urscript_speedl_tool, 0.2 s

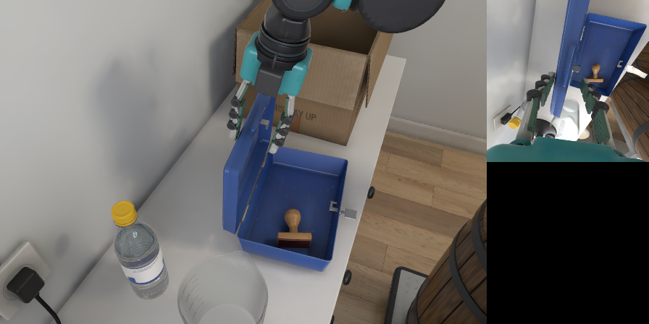R 16 416 460, -19 98 6, 94 20 -29, 54. Camera 1436, -1 72 69, 100 1 0

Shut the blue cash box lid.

speedl(in_tool([0.000, 0.188, 0.000, 0.59, 0.00, 0.00]), a=5)
rq_move(137)
